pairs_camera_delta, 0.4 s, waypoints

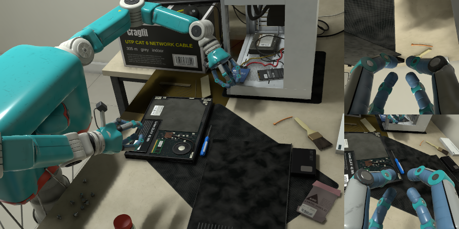R -98 47 1174, 70 -18 69, 55 75 -37, 26, tips 0 -19 123, 20 0 123, 0 20 123, -20 0 123. L 209 -111 1487, 50 87 -6, 33 -12 93, 20, tips 0 17 123, 16 0 123, 0 -17 123, -17 0 124. Camera 936, -14 -79 -59

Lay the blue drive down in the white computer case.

R: position x=+2 y=+0 z=+1 rotation rx=-0.1 ry=-0.1 rz=+0.1 grip=+1 index index_x=+0 index_y=+0 index_z=+0 middle middle_x=+0 middle_y=+0 middle_z=+0 ring ring_x=+0 ring_y=+0 ring_z=+0 | L: position x=+16 y=-17 z=+4 rotation rx=+1.5 ry=+1.3 rz=+3.0 grip=+1 thumb thumb_x=+0 thumb_y=+1 thumb_z=+0 index index_x=+0 index_y=+0 index_z=+0 middle middle_x=+0 middle_y=+0 middle_z=+0 ring ring_x=+0 ring_y=+0 ring_z=-1
